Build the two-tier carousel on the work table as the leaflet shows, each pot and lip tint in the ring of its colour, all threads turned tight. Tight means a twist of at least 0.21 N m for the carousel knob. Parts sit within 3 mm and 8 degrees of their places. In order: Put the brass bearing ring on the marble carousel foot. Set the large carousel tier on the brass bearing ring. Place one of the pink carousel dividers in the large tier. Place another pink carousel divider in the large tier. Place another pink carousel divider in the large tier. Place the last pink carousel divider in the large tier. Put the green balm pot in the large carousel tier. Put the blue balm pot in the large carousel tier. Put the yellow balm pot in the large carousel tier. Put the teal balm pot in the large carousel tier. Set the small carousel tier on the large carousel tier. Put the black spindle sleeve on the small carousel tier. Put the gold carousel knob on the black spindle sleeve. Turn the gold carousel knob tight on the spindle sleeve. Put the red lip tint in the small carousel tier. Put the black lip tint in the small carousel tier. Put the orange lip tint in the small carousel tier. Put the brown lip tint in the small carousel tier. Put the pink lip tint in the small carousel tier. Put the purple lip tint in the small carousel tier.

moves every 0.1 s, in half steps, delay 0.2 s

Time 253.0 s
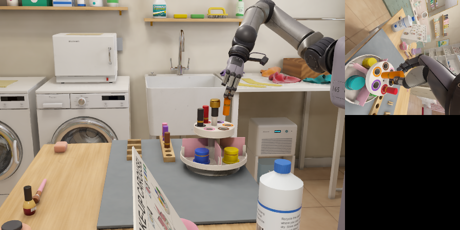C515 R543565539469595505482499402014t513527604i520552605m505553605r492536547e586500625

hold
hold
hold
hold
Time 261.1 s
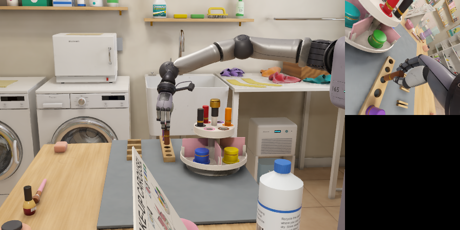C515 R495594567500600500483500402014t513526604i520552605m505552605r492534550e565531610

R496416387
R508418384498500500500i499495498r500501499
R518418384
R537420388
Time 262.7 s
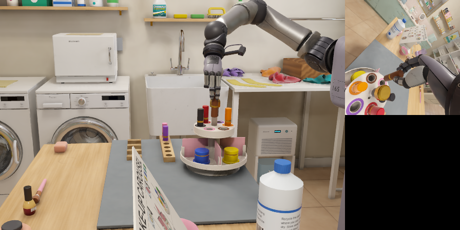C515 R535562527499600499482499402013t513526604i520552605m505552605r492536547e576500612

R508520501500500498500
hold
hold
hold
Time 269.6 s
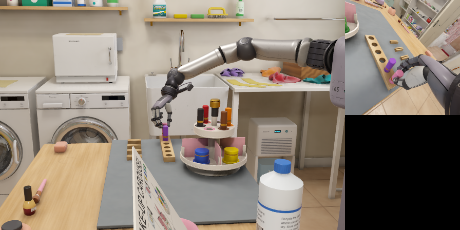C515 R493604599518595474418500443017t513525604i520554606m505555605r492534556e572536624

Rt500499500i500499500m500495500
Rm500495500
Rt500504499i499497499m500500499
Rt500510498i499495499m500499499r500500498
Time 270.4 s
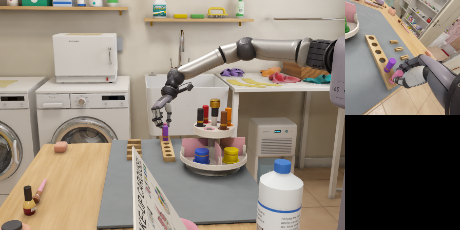C515 R493604599518595474418500443014t512526605i520552606m505553605r492534553e572535624

R504452497m500496499r500500498
R504436497t501509497r500500498
R501418496500498500500i499494498r500500498
R500398488500496500500t502510497r500500498
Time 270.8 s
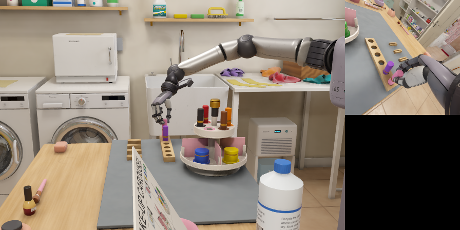C515 R493598599518595474418500443014t512526605i520551606m505553605r492534551e573532626

R499380480500494500500r500500498
R499370468500492500500m500496498r500501498e505452495
R498364460500488500500
R499366450500484500500r500501499
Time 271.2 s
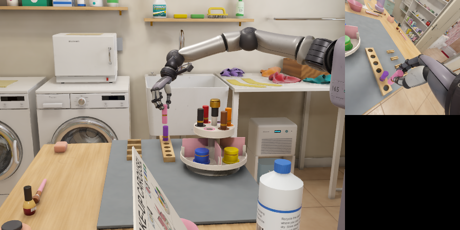C515 R492581596518595475420500441014t513526604i520551606m505552605r492534549e574524626

R499370439500480500500t501511497i499493498r500501499
R502376427500476500500
R504382417500472500500
R511390406500468502500r500501499
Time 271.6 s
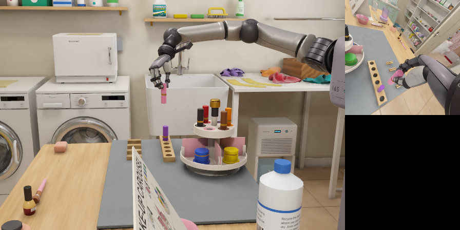C515 R492560588521595477426500433014t513526604i520551606m506552605r492535547e573517620

R516400399500464500500t502512497
R525410389500460500500
R534420384498456500500
R543436379498454500500
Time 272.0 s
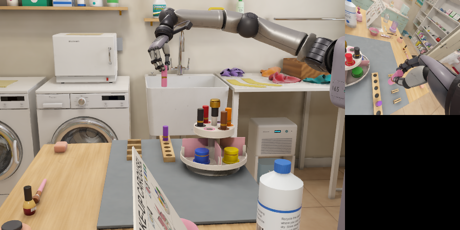C515 R494542571525595482442500419014t513526604i520551606m506552605r492536547e568512608

R554450379498452500500
R562468382500450500500
R571484385500450500500
R579506390500450500500
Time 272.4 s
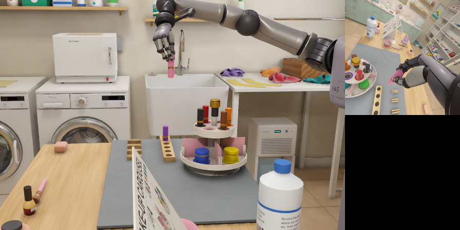C515 R501535554528595487462499407014t513526604i520551606m506552605r492536547e566510595

R586526397498452500500
R590548408498456500500e504496516
R590568421498460500500
R582588434500466500500
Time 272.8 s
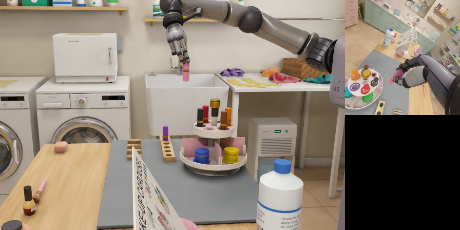C515 R515540536531595496491499400014t513526604i520551606m506552605r492536547e567507593

R571604447500472500500
R555612464500480500500
R541612476498486500500
R525594488
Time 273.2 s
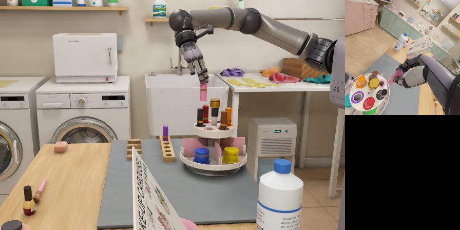C515 R525554529531595501505499400014t513526604i520551606m506552605r492536547e566510596

R515574494
R508544497500498500500
hold
hold
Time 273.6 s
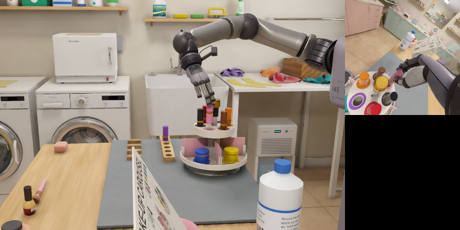C515 R528567527531595501509498400014t513526604i520551606m506552605r492536547e565514597

hold
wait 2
R502500498504500501500
R502500498506500501500
R504502497510500501500
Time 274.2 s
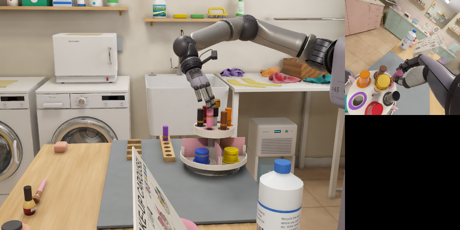C515 R528568527531595501509498400014t513526604i520551606m506552605r492536547e565515597

R504502497510500503500
R504506497
R502508498504500501500
R502512498
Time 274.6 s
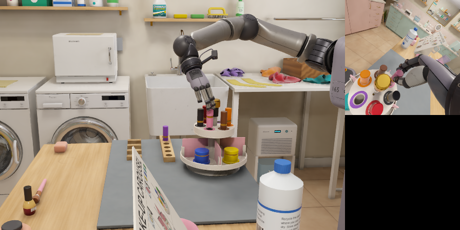C515 R528569527530595506509504400014t513526604i520551606m506552605r492536547e565514595

R502512498
R504514499
R504514499
R504514499
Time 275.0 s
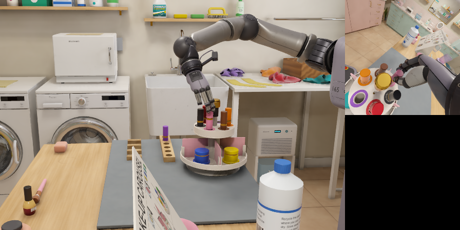C515 R527571527530595507509504400014t513526604i520551606m506552605r492536547e564515595

R502514500
R502514498
R502514498
R504510497
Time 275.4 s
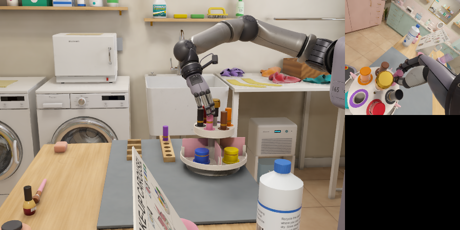C515 R528573527530595507509504400014t513526605i520551606m506552605r492536547e564516595

hold
hold
hold
hold
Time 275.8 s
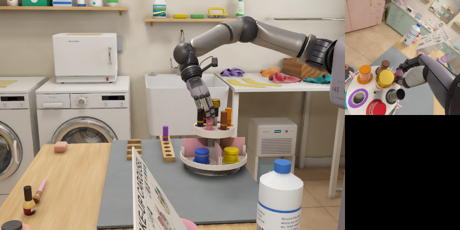C515 R528575527530595507509504400014t513526605i520551606m506552605r492536547e564516595

Rt502508498i499495498m500498499
R502498498t500502500i500499500m500499500
R502496498t500499500i500501500m500501500
R502494498t500498500i500503500m500503500
R502480498t500497500i500504500m500504500
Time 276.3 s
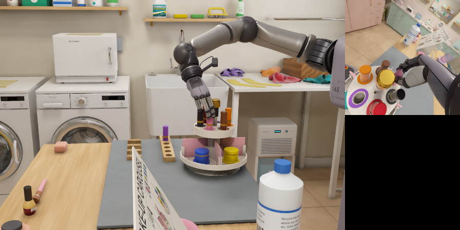C515 R528575527530595507509504400015t513525605i520552606m506553605r492536547e564516595

R500464500t500495500i500507500m500506500r500500501
R490454503500500502500r500499504
R477454511499498506500t500498499i499503499m500502500r500497505
R451470527498494512500t500497499i499503499m500503500r500498506
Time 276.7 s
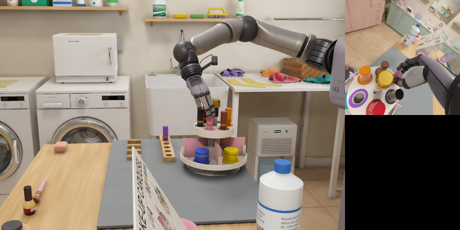C515 R527571527530595507509504400026t513520605i520559606m506559605r492536548e564515594

R429490542497490519500t500497500
R414512563495488525500i500502500r500500504
R408526578494488529500
R412536591495486533500
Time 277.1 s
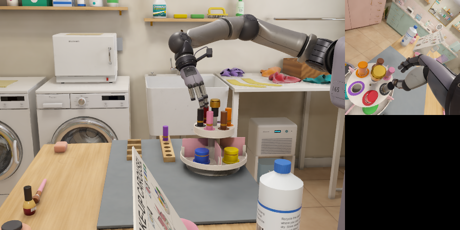C515 R519568532523597506512504401031t513518604i520561605m506561605r492534553e564516593

R419542600493486533500
R430546607493486533500
R439548614493486533500
R450550620493486533500
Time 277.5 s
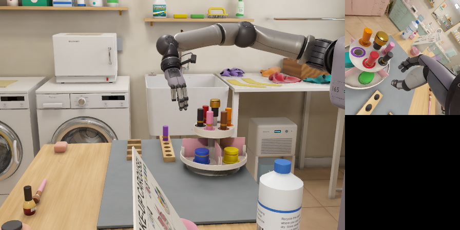C515 R504574546506600503519502402032t513517605i520562605m506561605r492534555e562523595

R461552625491486534500
R474554629490486532500
R486554629490486530500
R497552622492488527500
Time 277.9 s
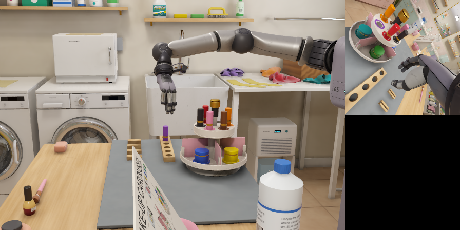C515 R495583568486599497527501404032t513517605i520562605m506561605r492534555e563528605

R506548610491490523500
R510544581494492517500
R510540553495494511500
R508528527499498506500
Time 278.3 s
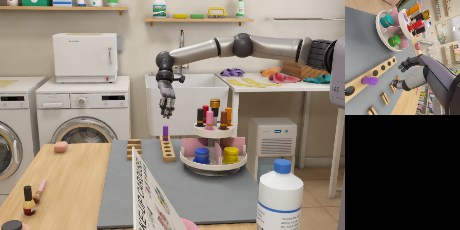C515 R494591586473596491533500406032t513517605i520562605m506561605r492534555e567533616

hold
hold
hold
hold
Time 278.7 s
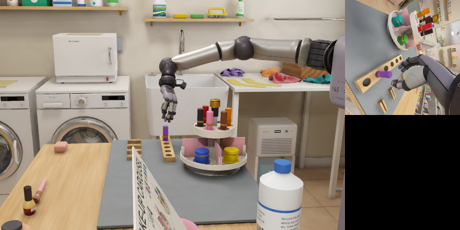C515 R494595589471595490534500406032t513517605i520562605m506561605r492534555e568534618

R502498498
R502500498
R502512498
R502526498t500502500
R502536498t500506499i500498500m500498500
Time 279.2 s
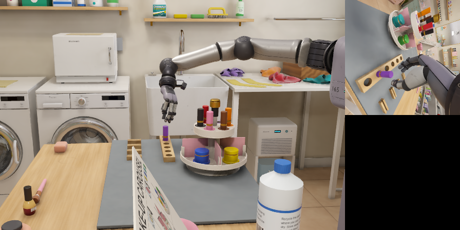C515 R494596589471595490534500406032t513517605i520562605m506561605r492534555e568535618

R502542498t500504500i500497500m500497500
R502538500t500503499i500499500m500499500
R504530499t500506499i500497500m500497500r500500499
R504518499t500501500i500499500m499500500r499500500
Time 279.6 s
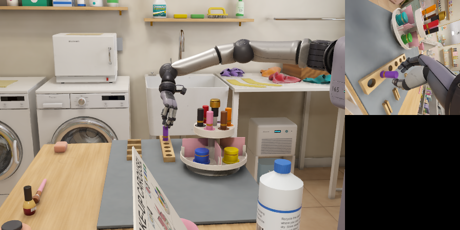C515 R494602589471595490534500406026t513521604i520559605m506559605r492534555e567538616

Rt500504500i500498500m500498500r500500499
Rt500499500r500500501
R502498498t500504499i500497499m500497499r500500499
Rt500502500i500496500m500496500r500500501
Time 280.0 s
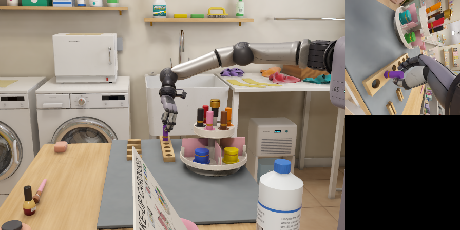C515 R495604589471595490534500406021t513524604i520557605m506558605r492534555e567539616

Rt500502501m500496501
Ri500497501m500497501
Rt500497500i500496500m500501500
Ri500495500
